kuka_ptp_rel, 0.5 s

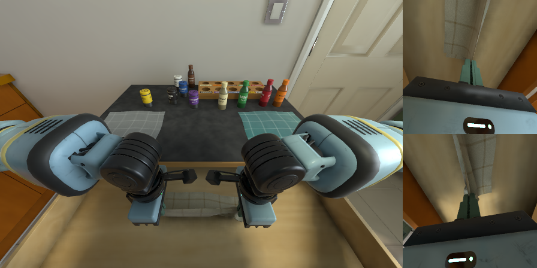R joints 127 34 -93 132 90 -88 8, 362 -106 804, 0 0 -100, 100 1 0, 2. L joints 127 34 -93 132 90 -88 8, 365 108 803, 0 1 -100, -100 0 0, 2. Torso joints 279. Base. Head 0 42. Camera 236 0 1187, 74 0 -67, 0 -100 0

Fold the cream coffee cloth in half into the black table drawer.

R: PTP_REL {A1 -2.85, A2 -1.18, A3 -3.98, A4 6.74, A5 -6.15, A6 1.80, A7 8.23}
R: GRIP(0.3)
L: PTP_REL {A1 -2.75, A2 -0.99, A3 -3.92, A4 6.88, A5 -5.93, A6 1.82, A7 8.17}
L: GRIP(0.7)
SET_torso({t1 -1.3})
